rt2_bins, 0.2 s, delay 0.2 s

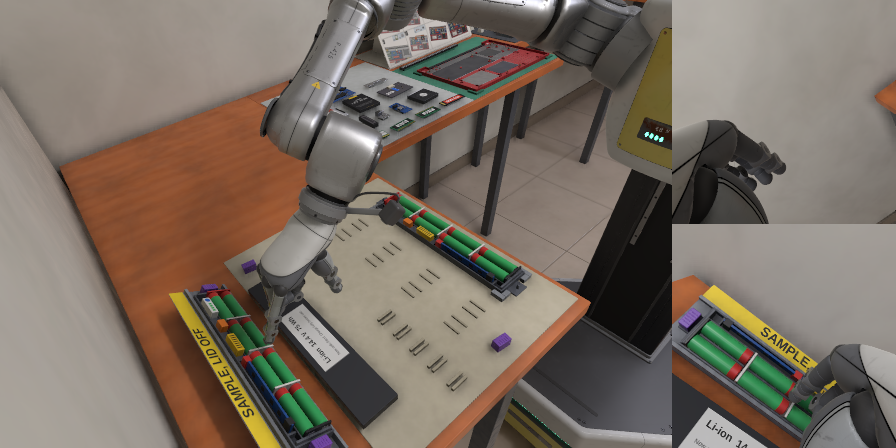R 783 -198 62, 0 0 -100, 100 1 0, 73, tips 9 -10 133, 16 112 134, 6 47 80, -11 43 71. L 624 299 306, 0 0 -100, -100 0 0, 104, tips 9 10 133, 25 -112 135, 6 -113 135, -11 -113 131. Base. Camera 930 140 530, -41 -64 -65, -79 61 -10

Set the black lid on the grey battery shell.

0 128 131 114 128 128 128 107 129 134 128 128 121 128 128 128 128 128 128 128 128 128 128 128 128 128 0 128 128 128 128 128 128 128 128 128 128 128 128 128 128 128
